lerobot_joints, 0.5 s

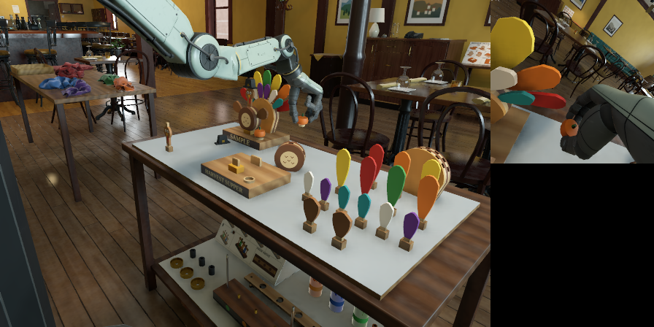R joints -39 45 52 -15 -64 26, 699 470 134, -1 0 -100, 96 27 -1, 34, tips 20 28 149, 30 81 150, 9 81 150, -13 51 67. Torso joints 625. Base. Camera 290 -607 420, 18 91 -38, 98 -18 1
{"j1.pos": -39.5, "j2.pos": 44.9, "j3.pos": 52.4, "j4.pos": -15.3, "j5.pos": -63.9, "j6.pos": 26.3, "grip.pos": 29, "thumb_x.pos": 19.9, "thumb_y.pos": 28.3, "thumb_z.pos": 148.6, "index_x.pos": 30.4, "index_y.pos": 80.8, "index_z.pos": 149.9, "middle_x.pos": 8.5, "middle_y.pos": 81.4, "middle_z.pos": 150.0, "ring_x.pos": -13.3, "ring_y.pos": 51.3, "ring_z.pos": 67.3, "t1.pos": 624.5, "forward.pos": 0.0, "left.pos": 0.0, "turn_left.pos": 0.0}

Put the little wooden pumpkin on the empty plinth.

{"j1.pos": -39.5, "j2.pos": 45.1, "j3.pos": 51.5, "j4.pos": -15.5, "j5.pos": -63.2, "j6.pos": 26.5, "grip.pos": 17, "thumb_x.pos": 20.9, "thumb_y.pos": 40.4, "thumb_z.pos": 145.8, "index_x.pos": 30.0, "index_y.pos": 75.4, "index_z.pos": 148.6, "middle_x.pos": 8.3, "middle_y.pos": 74.5, "middle_z.pos": 147.9, "ring_x.pos": -13.3, "ring_y.pos": 50.7, "ring_z.pos": 67.6, "t1.pos": 659.7, "forward.pos": -0.1, "left.pos": 0.0, "turn_left.pos": 0.0}
